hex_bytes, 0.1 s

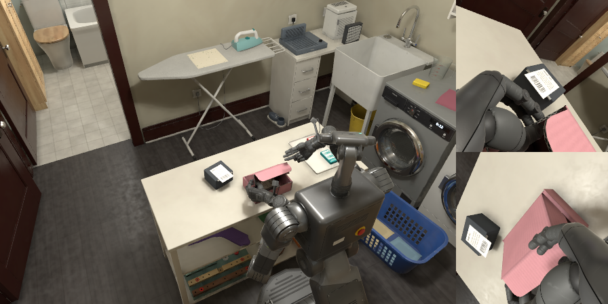R 261 1149 1207, -94 23 -26, 8 87 49, 80, tips 15 -1 125, 24 94 125, 7 94 125, -10 40 66, -21 39 60. L 97 1284 1152, -8 27 96, 99 -8 11, 0, tips 15 -38 124, 23 -52 125, 5 -52 124, -10 -43 56, -22 -42 51. Base. Camera 2209, -2 68 73, 100 2 0

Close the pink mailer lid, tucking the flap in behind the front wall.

7B77A18C08CD7AE82E2AE800800800800800800800800800800800800800800800800800800800800800FFF800800800800800800800800800800800800800800800800800800
